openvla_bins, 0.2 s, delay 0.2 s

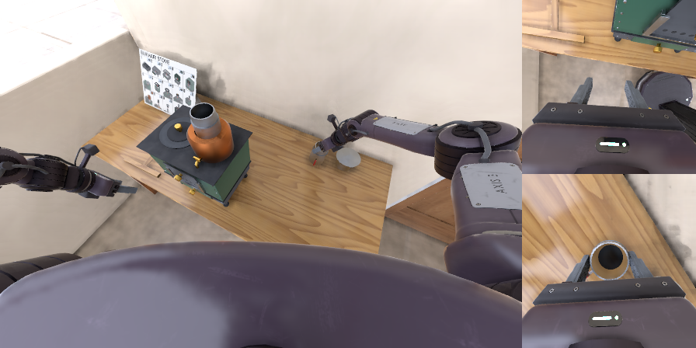R 292 -128 845, -21 16 96, 85 -46 26, 70. L -470 43 601, 13 20 97, 92 34 -20, 60. Base. Camera 763, 0 -50 -87

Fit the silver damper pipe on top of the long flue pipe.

128 126 124 128 128 128 129 128 128 128 128 128 128 139 128 128 128
